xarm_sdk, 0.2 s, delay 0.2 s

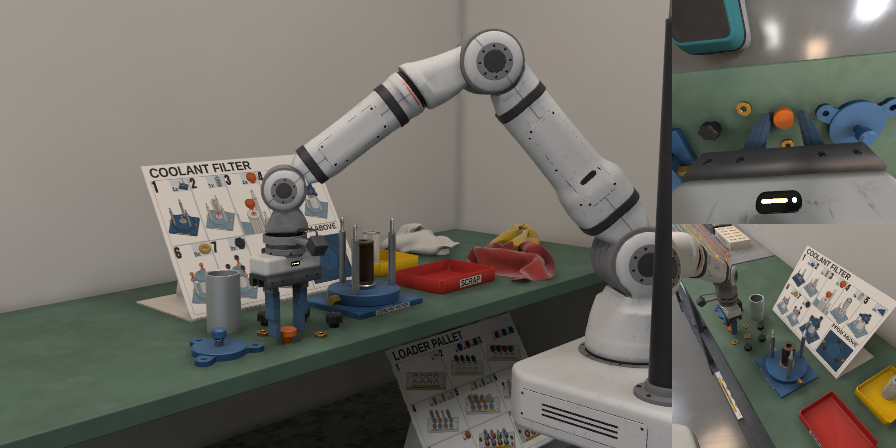R 416 442 26, -1 0 -100, 0 100 0, 41. Camera -603 1277 401, 72 -67 -16, -68 -73 -1
arm.set_servo_cartesian([416.2, 442.2, 25.9, 179.9, -0.3, 180.0])
arm.set_gripper_position(314)

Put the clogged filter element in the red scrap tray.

arm.set_servo_cartesian([416.4, 442.4, 46.7, 179.9, -0.3, 180.0])
